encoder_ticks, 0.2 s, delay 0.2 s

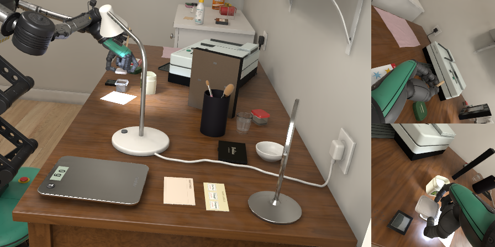R joints 72 15 -84 96 28 -85 83, 502 70 61, 0 3 -100, 100 -2 0, 24, tips 16 20 107, 17 73 108, 6 45 64, -10 42 58, -22 41 52. L joints -35 47 23 115 -6 4 153, 476 379 142, 71 -70 -3, -68 -70 19, 0, tips 15 -42 124, 23 -53 125, 7 -54 124, -11 -43 56, -22 -42 51. Torso joints 221. Base. Camera 737 -1382 529, 1 91 -41, 100 3 9
2868,2215,1090,3145,2364,1086,2989,24,16,20,107,17,73,108,6,45,64,-10,42,58,-22,41,52,1654,2584,2304,3361,1982,2092,3792,0,15,-42,124,23,-53,125,7,-54,124,-11,-43,56,-22,-42,51,221,0,0,2048

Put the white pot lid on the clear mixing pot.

2847,2237,1106,3160,2345,1035,3060,9,16,23,105,18,69,106,6,45,64,-10,42,58,-21,40,53,1654,2584,2305,3360,1982,2092,3792,0,17,-58,117,22,-45,122,6,-46,120,-11,-43,56,-22,-42,51,221,0,0,2048
